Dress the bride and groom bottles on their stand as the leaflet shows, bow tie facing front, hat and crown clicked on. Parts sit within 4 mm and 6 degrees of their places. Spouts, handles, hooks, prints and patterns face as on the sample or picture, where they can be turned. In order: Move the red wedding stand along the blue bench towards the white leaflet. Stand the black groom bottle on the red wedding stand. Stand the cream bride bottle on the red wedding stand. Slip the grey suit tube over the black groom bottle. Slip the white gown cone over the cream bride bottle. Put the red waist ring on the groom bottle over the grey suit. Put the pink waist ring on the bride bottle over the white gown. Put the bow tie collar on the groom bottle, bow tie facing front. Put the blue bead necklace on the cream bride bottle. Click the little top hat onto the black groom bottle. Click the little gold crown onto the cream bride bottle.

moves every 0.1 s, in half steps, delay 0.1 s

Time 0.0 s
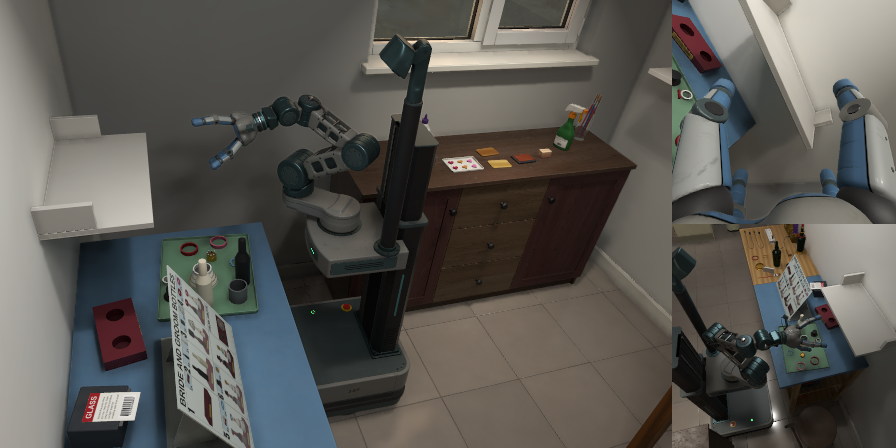C536 R418702614412529463455469584160t500407658i593500658m500593658r407500658e535704622

hold
R500494500
R500480500e500482500
R500464500e500464500
R500452500e500454500
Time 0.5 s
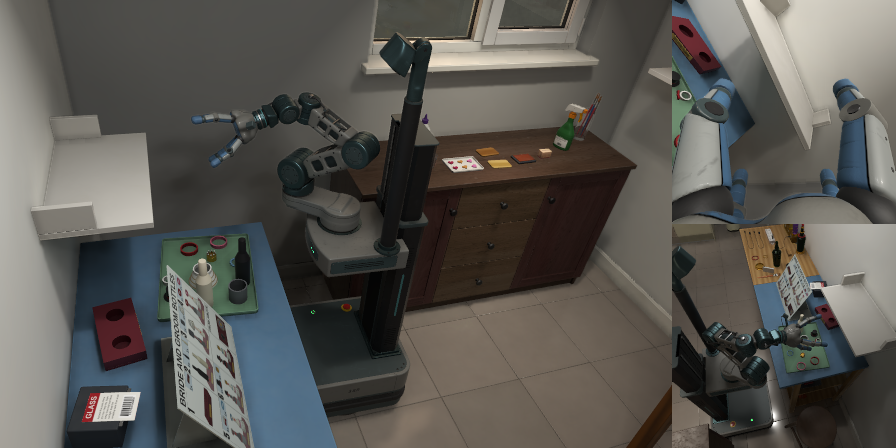C536 R418699614412529463455469584160t500407658i593500658m500593658r407500658e535703623

R500450500e500454502
R500452500e500454502
R500456500e500456500
R500468500e502462496
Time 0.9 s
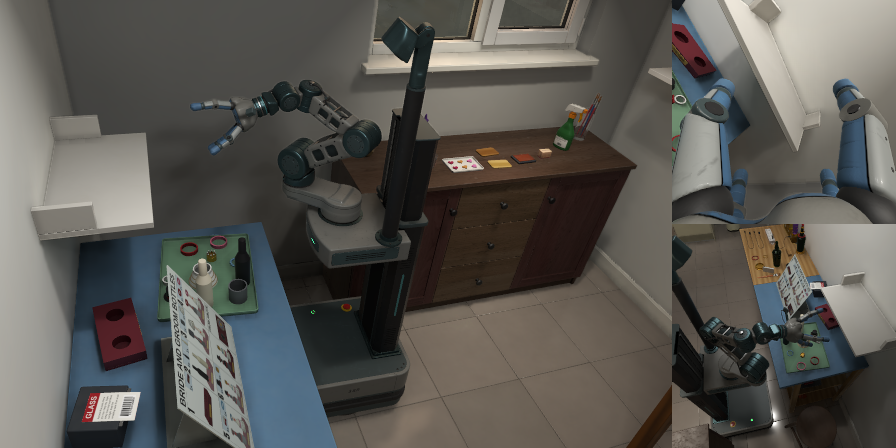C536 R418688614412529463455469584160t500407658i593500658m500593658r407500658e535693623

R500484500e502478496
hold
hold
hold
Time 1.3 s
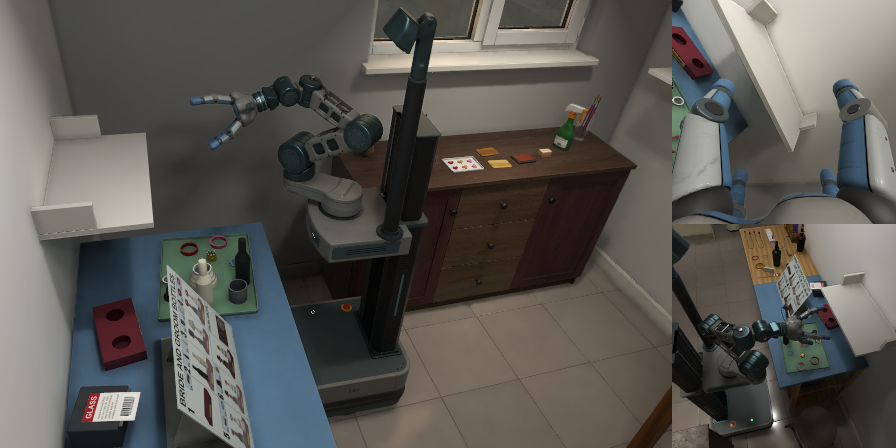C536 R418685614412529463455469584160t500407658i593500658m500593658r407500658e536688622

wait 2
B501500501
B502500504
B503500507
B504500509
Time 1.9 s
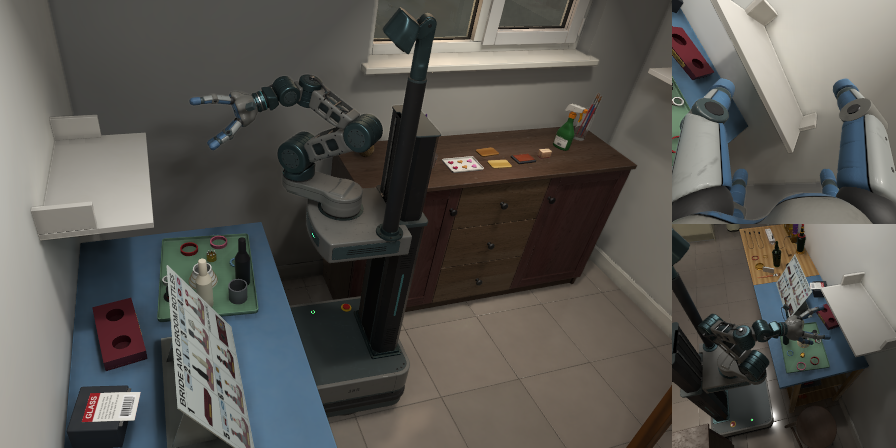C536 R417685614412529463454469583160t500407658i593500658m500593658r407500658e535688622

B505500511
B506500514
B506500515
B507500516
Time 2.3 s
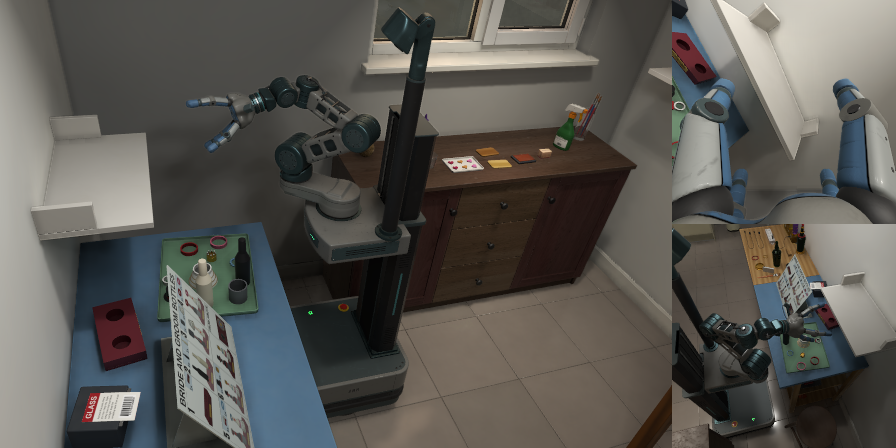C536 R416685609413529460452469582160t500407658i593500658m500593658r407500658e534688622

B508500516
B508500517
B507500516
B507500515
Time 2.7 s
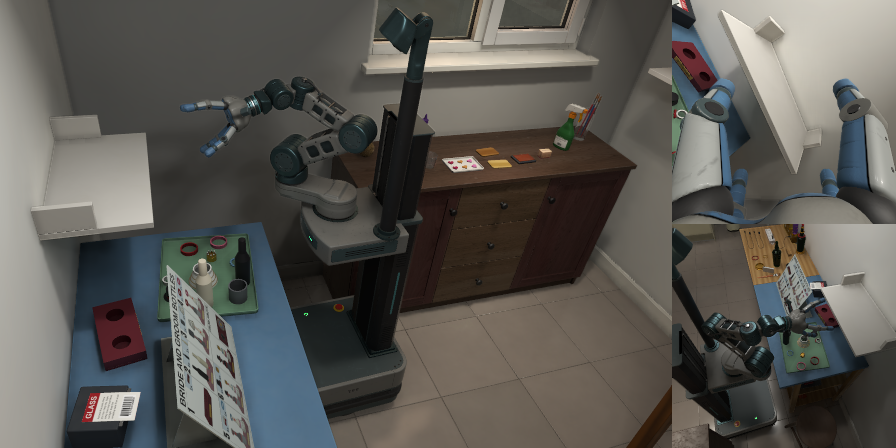C536 R414685602415529456448469579160t500407658i593500658m500593658r407500658e531688620

B506500514
B506500513
B505500511
B504500508
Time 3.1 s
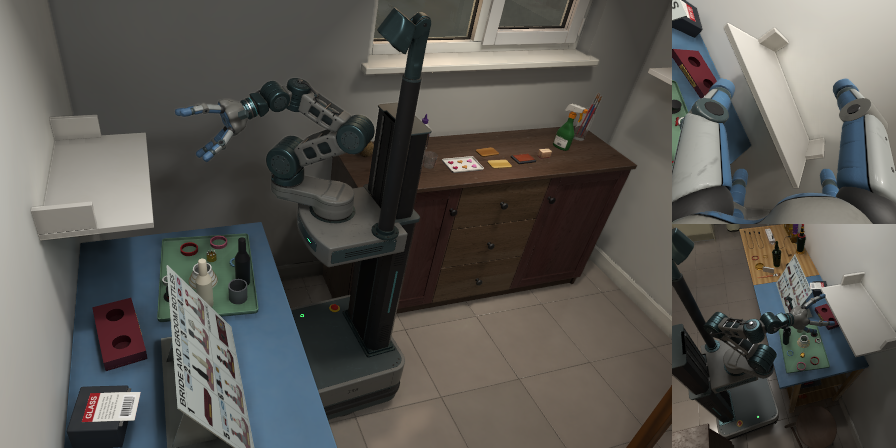C536 R414685596417529452444469577160t500407658i593500658m500593658r407500658e529688619

B503500506
hold
hold
hold
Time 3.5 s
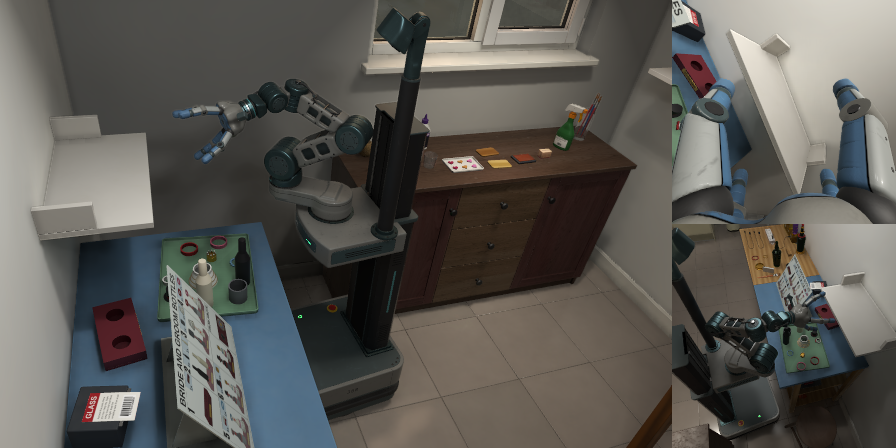C536 R413685593418529450443469576160t500407658i593500658m500593658r407500658e528688619

B500500500
hold
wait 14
B500500495
B500500486
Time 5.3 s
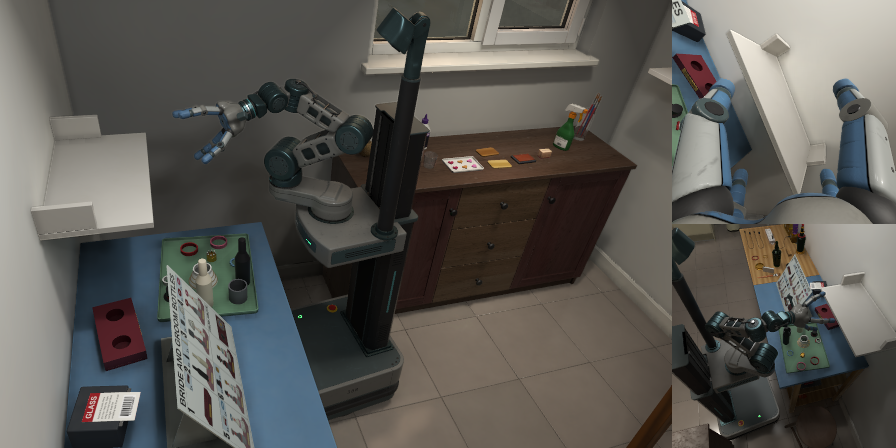C536 R413685593418529450443469576160t500407658i593500658m500593658r407500658e528688619

B500500474
R500500502 B500500464
B500500455
R500500502 B500500446
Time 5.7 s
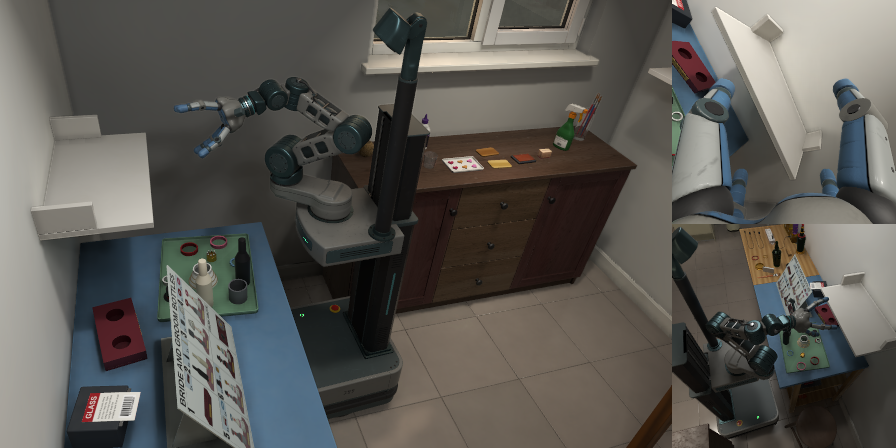C536 R410685603414529457449469580160t500407658i593500658m500593658r407500658e527688619

B500500439
B500500433
B500500428
R500500502 B500500424
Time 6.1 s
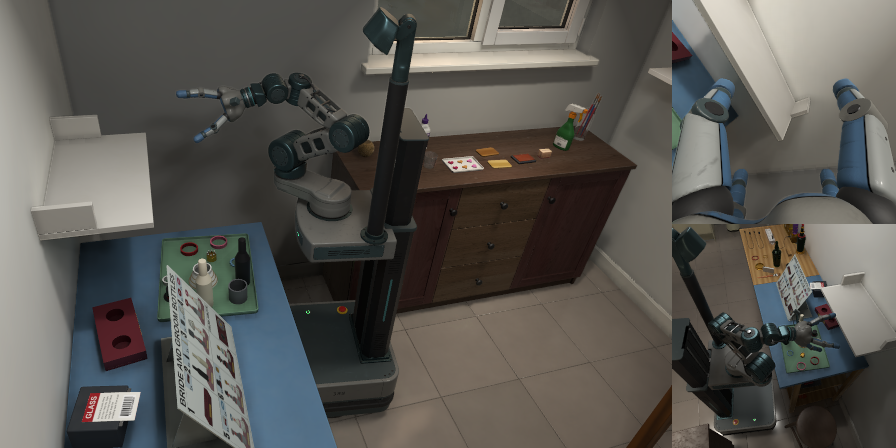C536 R406685627408529474466469589160t500407658i593500658m500593658r407500658e525688620

B500500421
B500500421
B500500422
B500500424
